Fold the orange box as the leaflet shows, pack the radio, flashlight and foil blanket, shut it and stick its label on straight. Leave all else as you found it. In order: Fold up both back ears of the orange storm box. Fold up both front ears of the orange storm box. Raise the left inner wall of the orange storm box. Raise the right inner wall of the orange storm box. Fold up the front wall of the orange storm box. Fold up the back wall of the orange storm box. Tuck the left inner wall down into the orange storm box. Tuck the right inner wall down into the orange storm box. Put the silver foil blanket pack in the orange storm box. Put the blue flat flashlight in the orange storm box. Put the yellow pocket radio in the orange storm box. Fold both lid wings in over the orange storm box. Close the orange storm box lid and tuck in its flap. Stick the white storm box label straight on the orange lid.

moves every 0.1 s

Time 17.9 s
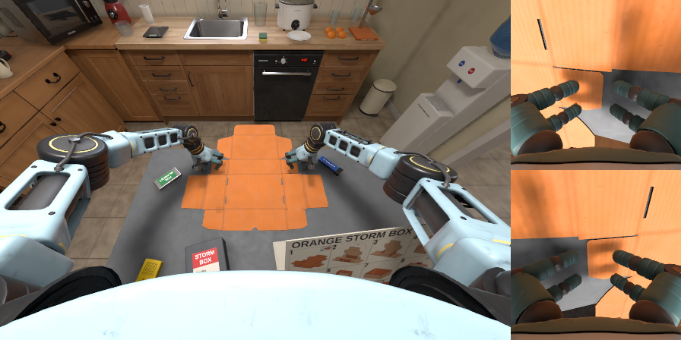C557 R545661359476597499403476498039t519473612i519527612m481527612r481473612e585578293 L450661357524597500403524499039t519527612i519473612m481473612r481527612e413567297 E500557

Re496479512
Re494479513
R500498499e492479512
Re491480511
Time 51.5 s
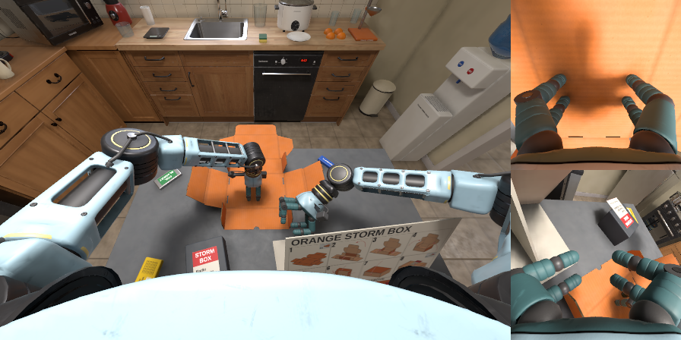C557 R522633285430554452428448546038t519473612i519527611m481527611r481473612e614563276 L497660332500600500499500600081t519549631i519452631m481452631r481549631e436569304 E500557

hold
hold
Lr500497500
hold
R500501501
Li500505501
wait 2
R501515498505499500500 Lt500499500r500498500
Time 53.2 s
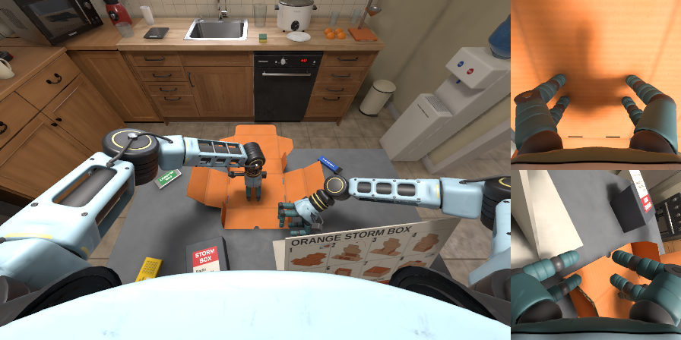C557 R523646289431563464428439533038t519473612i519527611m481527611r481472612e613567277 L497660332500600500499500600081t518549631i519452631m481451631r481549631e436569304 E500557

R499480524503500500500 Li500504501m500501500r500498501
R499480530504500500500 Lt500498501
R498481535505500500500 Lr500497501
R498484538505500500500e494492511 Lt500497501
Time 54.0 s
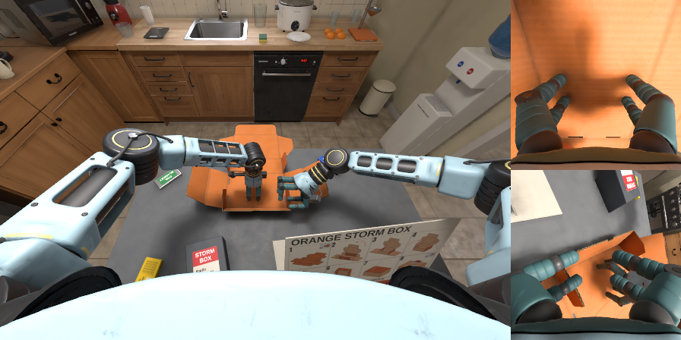C557 R522636309431566470428436527038t519473612i519527611m481527611r481474611e609563282 L497660332500600500499500600081t518549631i519452631m481451631r481549631e436569304 E500557

R498510535504500500500 Li500503501
R499511525r500498501
R499509515r500497502 Lt500498500
hold
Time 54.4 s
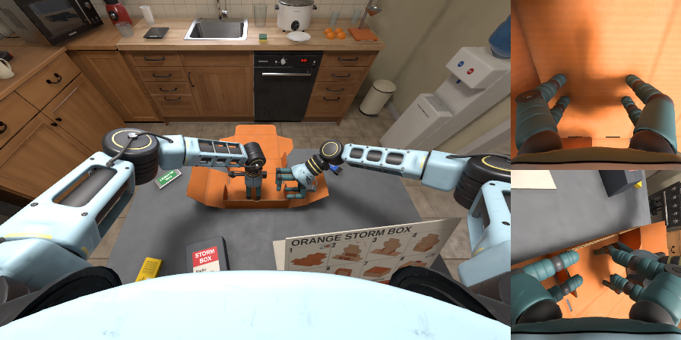C557 R521639318431567472428436525038t519473612i519527611m481527611r481474611e605565286 L497660332500600500499500600081t518548631i519451631m481451631r481548631e436569304 E500557

Rr500496502 L498509498
Rr500495503 L498489498
L499465497500500500500
Rr500493503 L499442497499500500500t501500500i500501500r500498500
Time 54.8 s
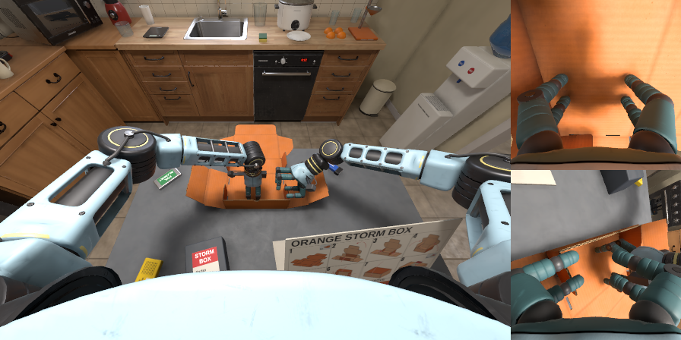C557 R521639318431567473428436525038t519473612i519527611m481527611r481476610e605565285 L497658331500600500499500600077t518547631i519454632m481452632r481548632e434566303 E500557

Rr500492504 L499433491498500500500t500501499i500498499r500501499e484461506
Rr500491504 L499439480497500500500m500499499r500502499e483465503
Rr500491504 L499451469497500500500t500501500
Rr500491504 L499474462496500500500i500498500
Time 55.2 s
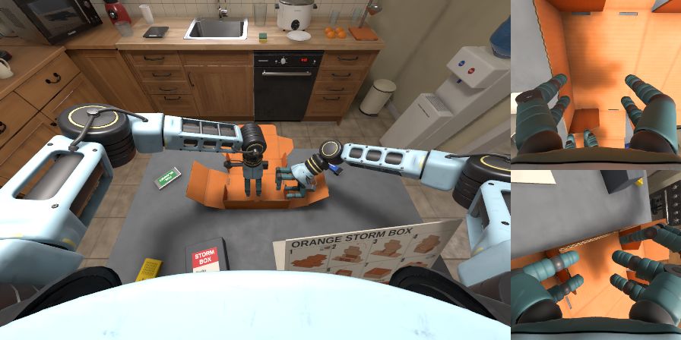C557 R521640318431567473428436525038t519473612i519527611m481527611r481475611e605565285 L497638327501600499499501600079t519548631i519453631m481452631r481548631e428555304 E500557

Rr500490504 L499497461i500499500
L499525471497500500500
Rr500489504 L499546484
L499558495
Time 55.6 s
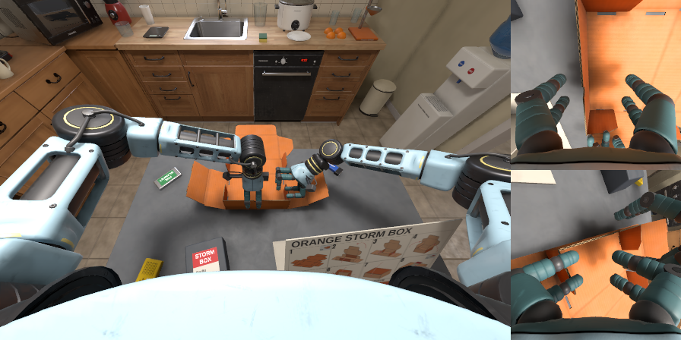C557 R521640318431567473427436525038t519473612i519527611m481527611r481475611e605565285 L497641315501600495499505600081t519548631i519452631m481451631r481548631e427558304 E500557

Rr500489504 L499560501
Rr500488504 L499552502
L499540502
L499525501
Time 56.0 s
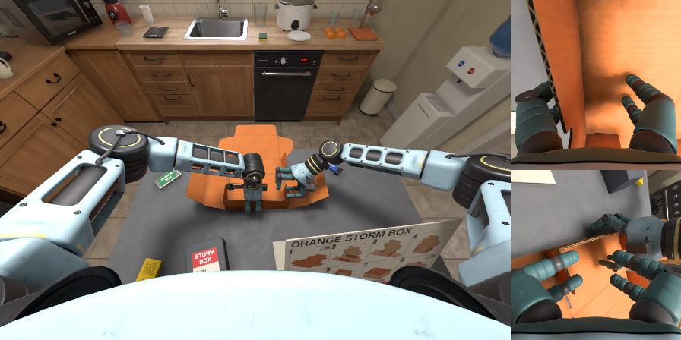C557 R521640318431567473427436525038t519473612i519527611m481527611r481474611e605565285 L497658316500600494499506600081t519548631i519452631m481451631r481548631e432568302 E500557

Rr500488504
Rr500488504 Lt500501500
hold
hold
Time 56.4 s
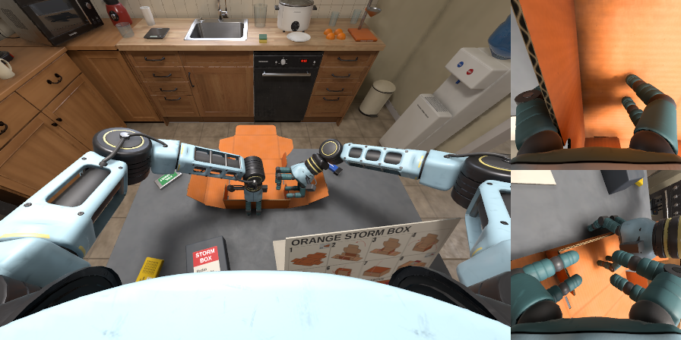C557 R521640319431568473427436524038t519473612i519527611m481527611r481473611e605565286 L498660317500600498499502600081t519548630i519451631m481451631r481548630e432568304 E500557

Rr500488505 Lt499501501
R500496499r500487505 Lr500501501
R500482499
R499473510504500501500 Lt499502501
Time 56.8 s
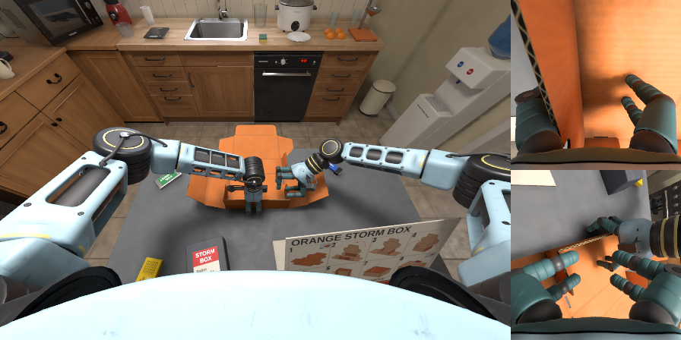C557 R522638319431568473427436525038t519473612i519527611m481527611r481469615e606564286 L498660317500600499499501600080t519548631i519451631m481451631r481548631e432568304 E500557

R497473531514500501500r500496500e502487502
R496479550522500501500r500503496e496489507 Lr500502501
R495484561527500501500r500505495e492492510 Lt499502501m500501501
R496487565529501501500e491495510
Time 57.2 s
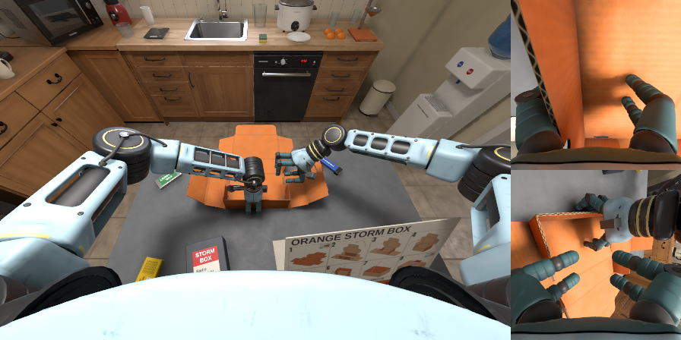C557 R520630332431571487428431511038t519473612i519527611m481527611r481471614e605561288 L498660317500600499499501600081t519548631i519451631m481451631r481548631e432568304 E500557

R497490565530501500500r500502498
R499495564531501500500 Li500500499
R502502563531501500500
R504507563531501500500 Lt499503500
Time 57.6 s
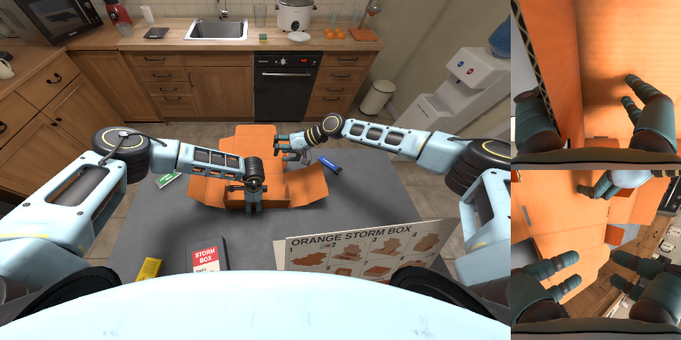C557 R520627351430571509429431490038t519473612i519527611m481527611r481473612e601562291 L498659317500600499499501600081t519548632i519451631m481452632r481548631e432568304 E500557

R505510562531501500500e483520507
R505518558527501500500 Lm500500499r500502500
R505529551520501500500
R505543538512501500500 Li500500501
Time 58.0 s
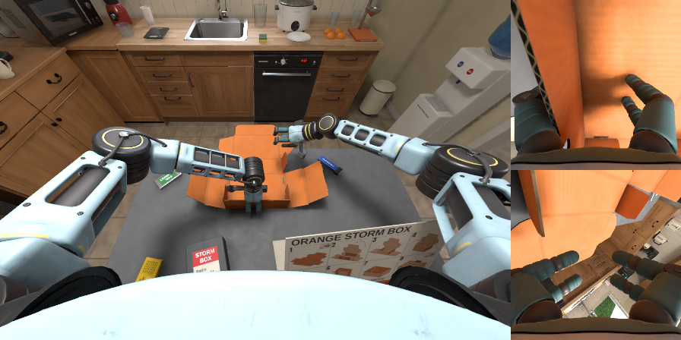C557 R521632374429563533429438466038t519473612i519527611m481527611r481473612e594570293 L498660317500600499499501600081t519548631i519451630m481452631r481549631e432568304 E500557

R505556521
R504552503503502499500 Lt498503500m500499500
R502532488503502499500
R500509481502501499500e520499490
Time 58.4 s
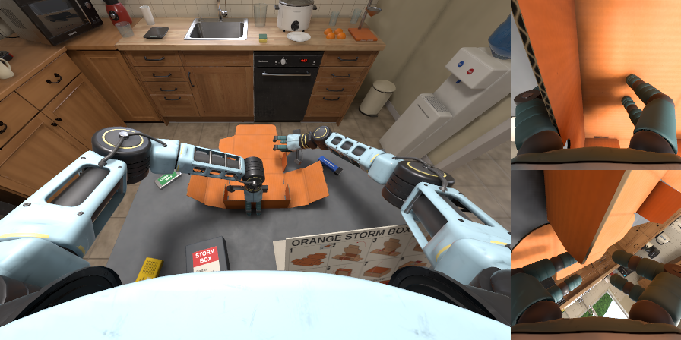C557 R522647377430561537429441463038t519473612i519527611m481527611r481473612e585581292 L498660317500600499499501600083t518550631i519451631m481451631r481549631e432568303 E500557

R499493480500500500500 Li500501500r500501500
R499486481498500500500 Lt499501500
R498483479496500500500
R498482474495500501500
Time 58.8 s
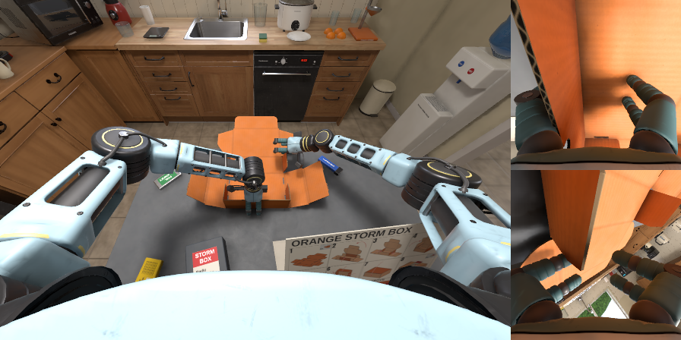C557 R522643371431562537428441463038t519472612i519527611m481527611r481473612e593576290 L498660317500600499499501600082t518550631i519451631m481451631r481549631e432568303 E500557

R499482468494500501500
R499484464493500501500 Lt500501500
R499488462491500500500e522476491
R499493460490500500500e519478492 Lt500500501m500501500
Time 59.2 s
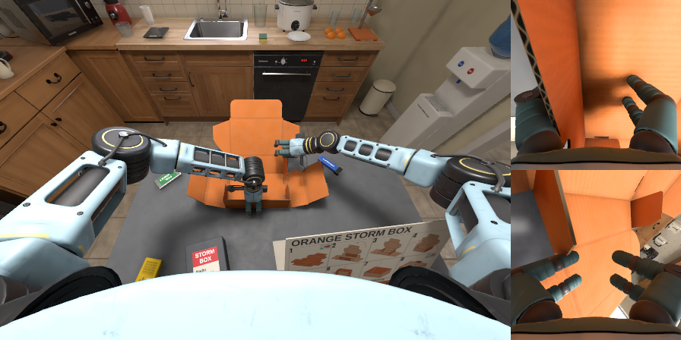C557 R522637362430563534428439466038t519473612i519527611m481527611r481473612e602569287 L498660317500600499499501600083t518550631i519451631m481451631r481550631e432568303 E500557

R499497460488500500500e516481492 Lm500501501r500500501
R499504460486500501500e512488493 Lt500499501
R499511462483500501500e507494495
R499514464479500500500t500499501e503499497
